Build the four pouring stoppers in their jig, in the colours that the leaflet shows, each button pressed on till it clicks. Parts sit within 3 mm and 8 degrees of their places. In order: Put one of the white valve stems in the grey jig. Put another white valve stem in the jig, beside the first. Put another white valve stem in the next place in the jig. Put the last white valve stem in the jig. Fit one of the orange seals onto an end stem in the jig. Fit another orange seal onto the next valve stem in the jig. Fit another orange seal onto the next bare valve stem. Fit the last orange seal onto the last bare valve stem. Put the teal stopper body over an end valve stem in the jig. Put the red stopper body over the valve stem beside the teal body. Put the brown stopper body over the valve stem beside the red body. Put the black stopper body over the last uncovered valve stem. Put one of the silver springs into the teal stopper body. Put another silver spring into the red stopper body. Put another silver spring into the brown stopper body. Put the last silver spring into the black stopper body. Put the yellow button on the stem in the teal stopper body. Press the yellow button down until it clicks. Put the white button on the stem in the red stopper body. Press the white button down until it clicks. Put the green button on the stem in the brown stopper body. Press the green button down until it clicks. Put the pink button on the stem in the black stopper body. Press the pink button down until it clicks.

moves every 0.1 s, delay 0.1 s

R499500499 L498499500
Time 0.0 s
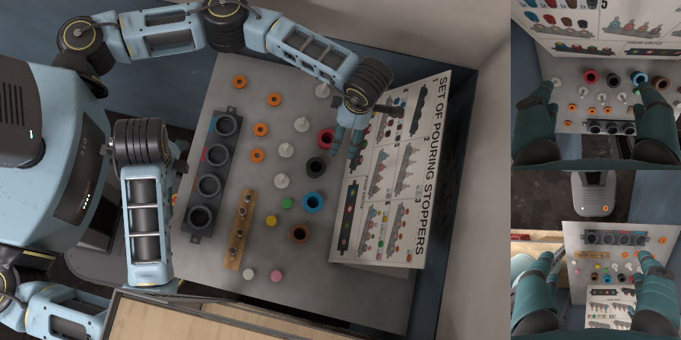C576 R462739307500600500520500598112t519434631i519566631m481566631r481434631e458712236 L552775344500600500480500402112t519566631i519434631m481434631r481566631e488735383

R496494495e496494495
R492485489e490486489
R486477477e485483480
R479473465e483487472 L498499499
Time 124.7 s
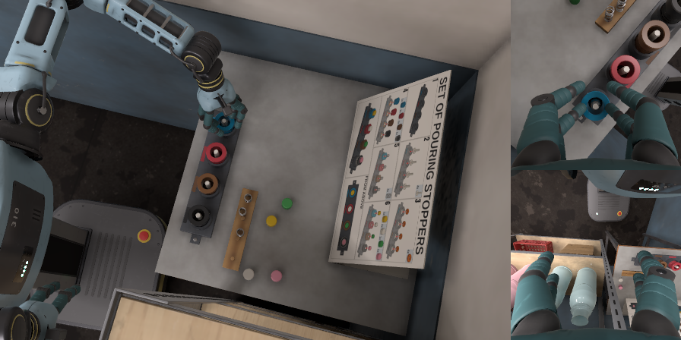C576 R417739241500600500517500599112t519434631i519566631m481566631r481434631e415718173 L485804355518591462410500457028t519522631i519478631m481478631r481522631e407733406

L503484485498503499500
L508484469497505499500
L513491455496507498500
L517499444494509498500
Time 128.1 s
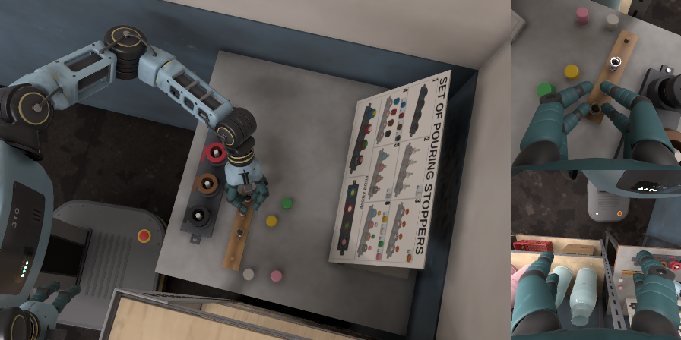C576 R417739241500600500517500599112t519434631i519566631m481566631r481434631e415718173 L498811310511582444402500481008t519513630i519489630m481484631r481516631e430769386

L480463525500504500500i500498501m500505500
L471464537500506500500m500506499r500495499
L465468544500507500500
L463475548500507501500m500506498r500494498
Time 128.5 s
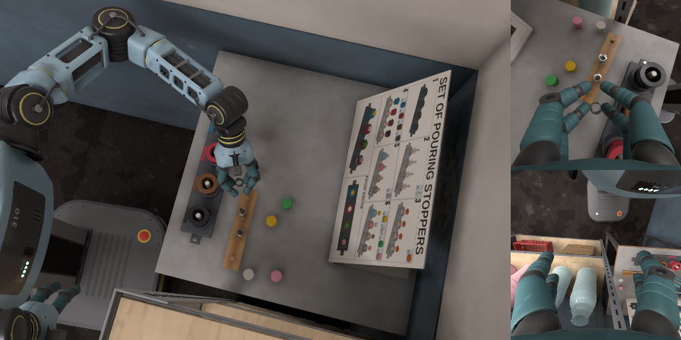C576 R416739241500600500517500599112t519434631i519566631m481566631r481434631e415718173 L490800321508582443401501487010t519513631i519487631m481484632r481516632e423760396

L464482547500506501500m500507498
L471494537500505501500r500493498
L480504525500504501500m500508497r500493497
L489509513r500492497
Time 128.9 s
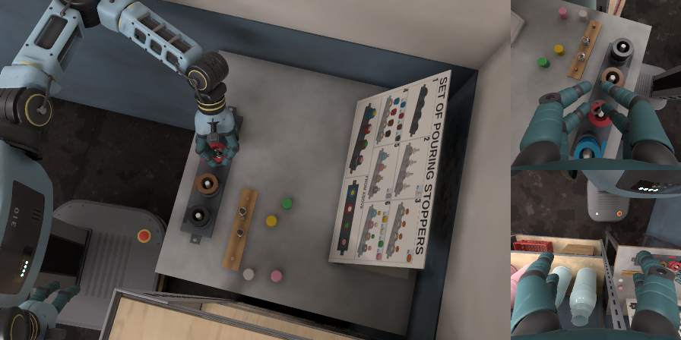C576 R416739241500600500517500599112t519434631i519566631m481566631r481434631e415718173 L480796334505582443400501493010t519513631i519487631m481484632r481516632e412743404

L495509505500502501500m500508497
Lm500509497r500491497
hold
L498500500500500500500m500509496r500491496
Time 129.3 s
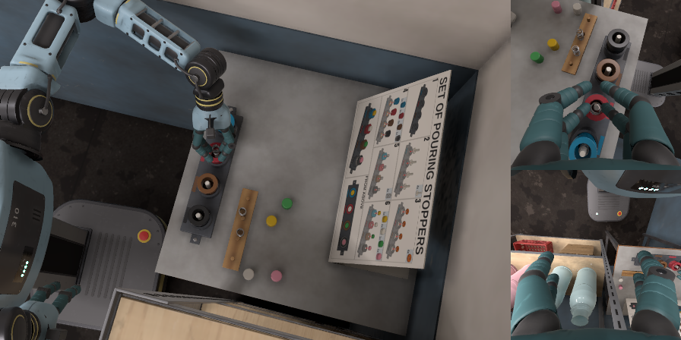C576 R417739241500600500517500599112t519434631i519566631m481566631r481434631e415718173 L479799336503582443400500494010t519513631i519487631m481485632r481515632e411743404

Lm500510496r500490496
hold
Lm500511496r500490496
L499500499r500489496
L498504500m500511495
L498509500m500512495
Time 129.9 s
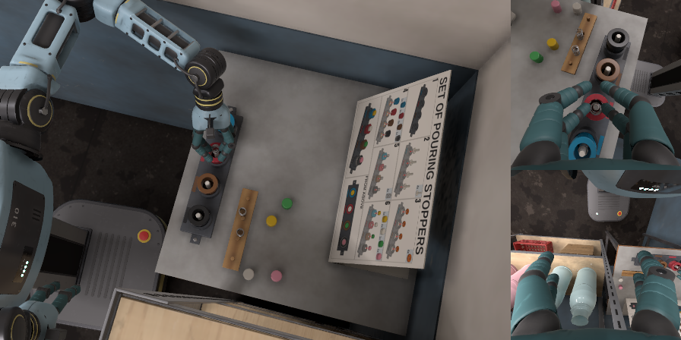C576 R417739241500600500517500599112t519434631i519566631m481566631r481434631e415718173 L479799336503582443400500494010t519513631i519487631m481485632r481515631e411742404

L498512500r500488496
L498511500
L498507500m500513495r500487495
hold
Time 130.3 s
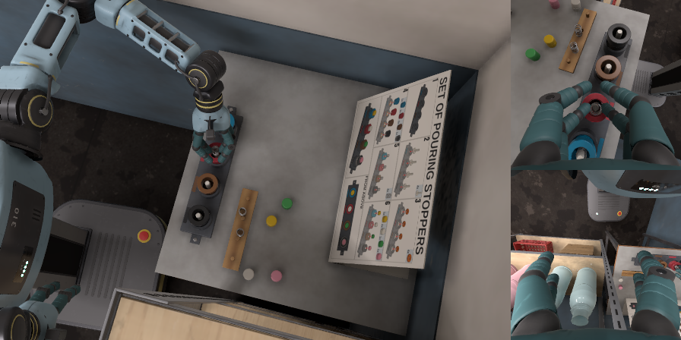C576 R417739241500600500517500599112t519434631i519566631m481566631r481434631e415718173 L479803336503582443400500494010t519513631i519487631m481485631r481515632e411743404

hold
L499500499m500514495r500486495
hold
hold
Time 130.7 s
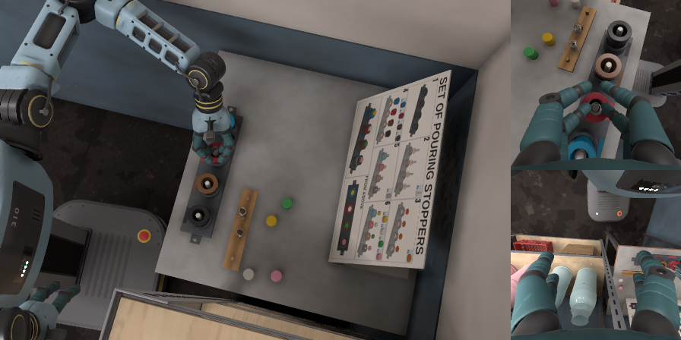C576 R416739241500600500517500599112t519434631i519566631m481566631r481434631e415718173 L479803336503582443400500494010t519513631i519487631m481485631r481515631e411744404

L499499500m500515494r500485494
Lt500506500i500494500m500509495r500491495
Lt500509500i500491500m500505496r500496496
Lm500503496r500498496
Lm500502497r500499497
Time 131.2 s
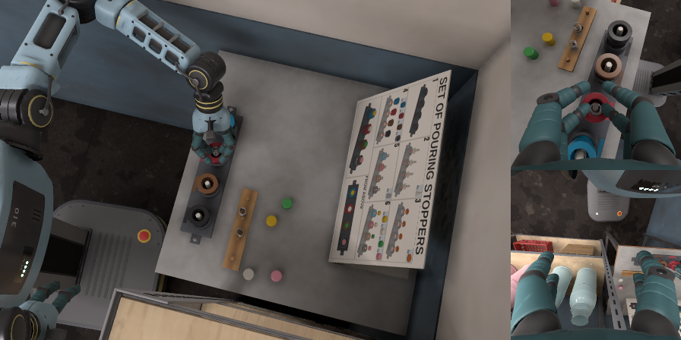C576 R416739241500600500517500599112t519434631i519566631m481566631r481434631e415718173 L479803336503582443400500494022t519520631i519481631m481484630r481516630e411744404

Lm500501498r500499498
Lm500500499r500500499
Li500499500m500499500r500501500
Lm500498500r500502501
